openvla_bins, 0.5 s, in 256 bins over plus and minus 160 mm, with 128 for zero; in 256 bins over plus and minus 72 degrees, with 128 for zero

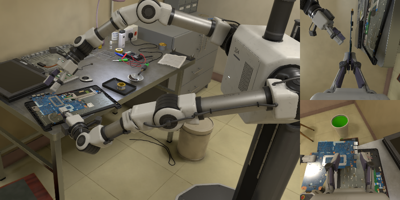R -417 -63 1233, -62 78 -9, -62 -41 67, 57. L -342 46 1157, -60 -47 65, -11 85 52, 3. Camera 1511, 10 -86 -50

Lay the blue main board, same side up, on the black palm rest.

124 138 131 128 128 128 151 128 128 128 128 128 128 1
